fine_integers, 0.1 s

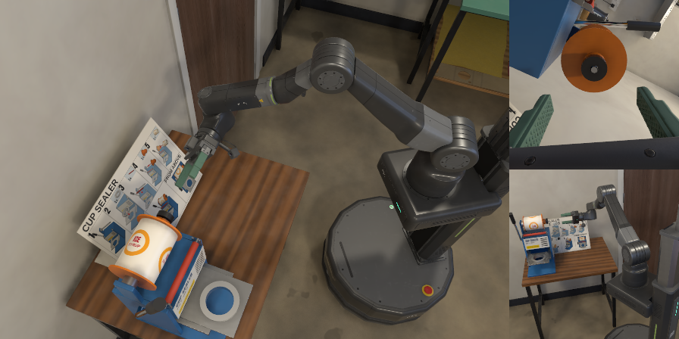R 794 -50 345, 54 84 0, -45 29 85, 85. Base. Camera 743 548 1296, -12 -52 -84, -98 21 1
79433,-5009,34503,61,18093,15251,8457,0,0,0

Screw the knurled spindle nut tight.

done
